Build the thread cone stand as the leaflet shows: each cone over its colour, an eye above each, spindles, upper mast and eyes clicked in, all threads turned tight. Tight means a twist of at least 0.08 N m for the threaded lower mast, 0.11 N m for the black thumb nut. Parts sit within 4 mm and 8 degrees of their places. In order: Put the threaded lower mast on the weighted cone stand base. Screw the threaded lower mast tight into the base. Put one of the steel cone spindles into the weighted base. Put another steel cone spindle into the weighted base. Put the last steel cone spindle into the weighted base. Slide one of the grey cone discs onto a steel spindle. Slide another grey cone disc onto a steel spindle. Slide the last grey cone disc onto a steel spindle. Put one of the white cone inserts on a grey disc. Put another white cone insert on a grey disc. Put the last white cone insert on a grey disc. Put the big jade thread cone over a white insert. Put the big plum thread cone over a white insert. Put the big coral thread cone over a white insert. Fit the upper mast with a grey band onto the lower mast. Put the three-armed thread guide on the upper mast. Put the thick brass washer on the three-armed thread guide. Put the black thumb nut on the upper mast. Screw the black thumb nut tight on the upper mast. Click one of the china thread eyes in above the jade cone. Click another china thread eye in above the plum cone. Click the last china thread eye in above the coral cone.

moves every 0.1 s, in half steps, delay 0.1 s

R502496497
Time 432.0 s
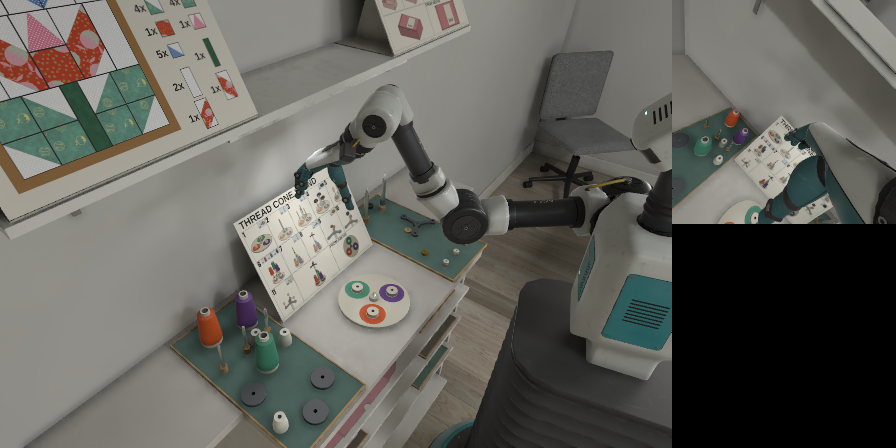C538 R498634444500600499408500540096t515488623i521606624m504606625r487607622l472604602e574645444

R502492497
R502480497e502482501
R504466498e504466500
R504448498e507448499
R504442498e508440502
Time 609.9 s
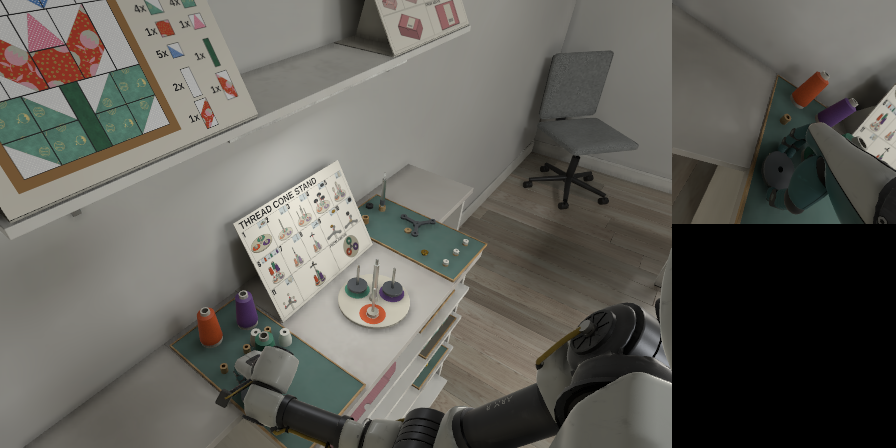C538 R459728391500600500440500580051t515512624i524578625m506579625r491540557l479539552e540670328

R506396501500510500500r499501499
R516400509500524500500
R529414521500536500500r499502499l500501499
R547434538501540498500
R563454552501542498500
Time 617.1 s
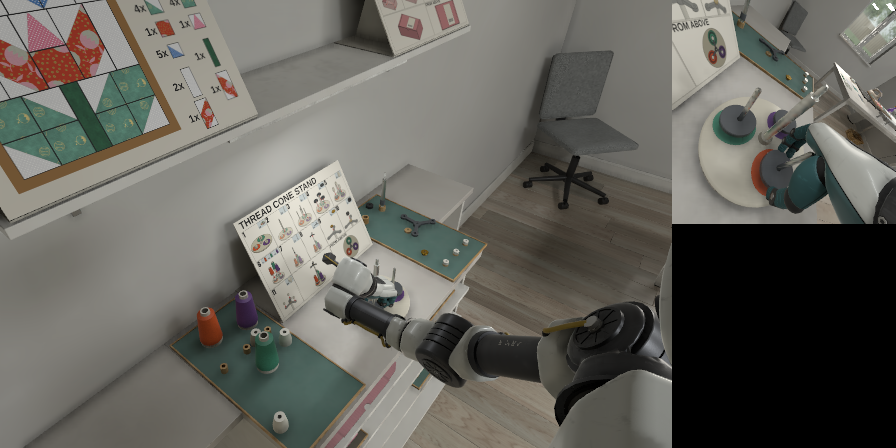C538 R531727452500600500574500567051t515512625i524579625m506578625r490543556l478542551e555660367

Rt500498500i500502500m500502500
Rt500496500i500504500m500504500
Rt500493500i500509500m500510500r500499502l500499501
Rt500495500r501497503l501498505
Ri499504500m500505500r500498506l500499504
Rr500499504l500499503
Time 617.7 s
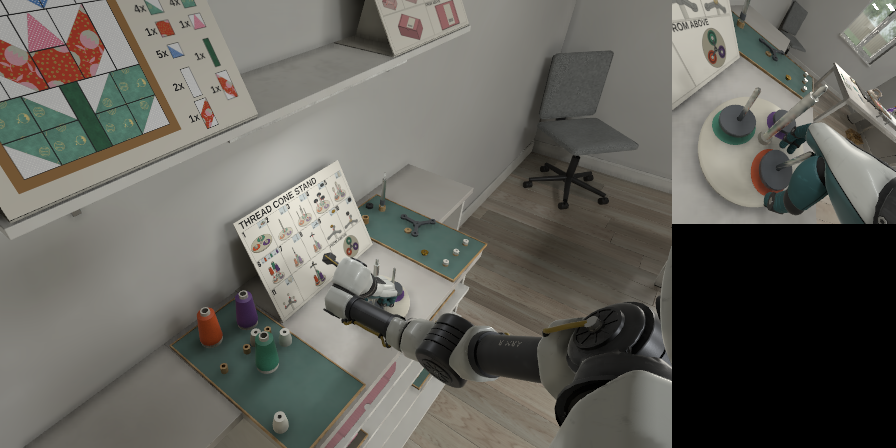C538 R531727451500600500574500567067t515505625i524588625m506588625r490540560l478540554e555660367

Rr500500503l500499504
R501494498t500501500r500500502l501499504
R502480497r500500502
R502456497r500500502
R502428497t500511500i500489500m500489500r500500503l500500501
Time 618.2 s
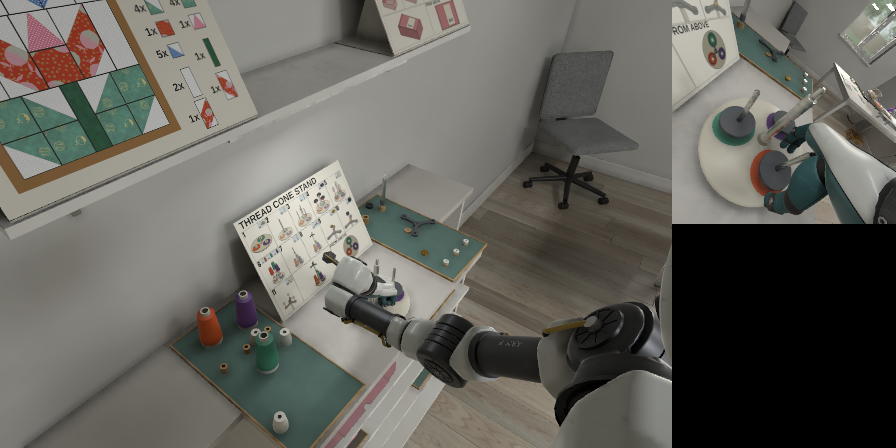C538 R531724451500600500574500567067t515506625i524588625m506588625r490540564l479539559e557661367

R501402498
R496398491500494500500t500501500i500499500m500499500
R489412480500484500500t500505499i500498499m500498499r500501499l501500499
R479442465500474500500t500499500i500499500m500498500r500501500l501500500
R474470457500466500500t500505500i500495500m500494500r500500499l500500499
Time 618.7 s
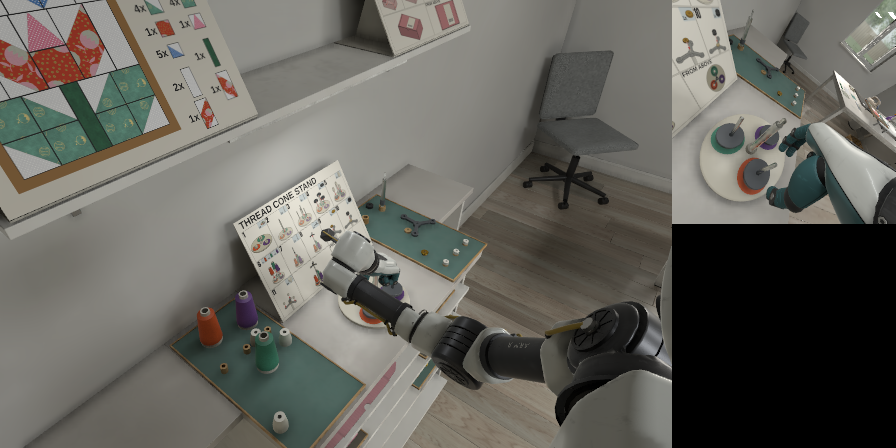C538 R529704448500600500568500574048t515515624i524579625m506579625r490541565l479539559e564664367

R470490451498460499500t500502500i500498500m500498500r500500501l500500501
R469498450498456499500t500505500i500498500m500499500r500499500l500501500
R468500452500456500500t500501500r500500501l500500501
R468500452499456502500
R468500452499458502500
